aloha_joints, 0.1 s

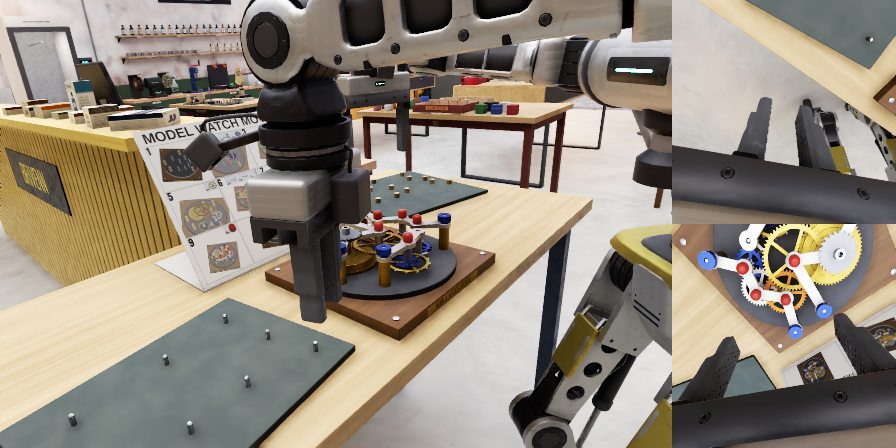R joints 97 39 -81 100 -81 103 131, 438 -152 211, 0 0 -100, 93 36 0, 90. L joints 111 40 -114 77 -72 84 9, 528 264 168, 0 0 -100, -40 -92 0, 24. Torso joints 425. Base. Camera 506 600 363, 1 -93 -36, -100 1 -7
[1.942, 0.706, -1.988, 1.340, -1.256, 1.475, 0.150, 0.22, 1.701, 0.674, -1.409, 1.744, -1.421, 1.790, 2.295, 0.82, 0.425, 0.000, 0.000, 0.000]

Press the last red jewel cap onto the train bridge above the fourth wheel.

[1.943, 0.706, -1.987, 1.341, -1.255, 1.477, 0.150, 0.22, 1.825, 0.625, -1.487, 1.605, -1.350, 1.793, 2.213, 0.82, 0.424, 0.000, 0.000, 0.000]
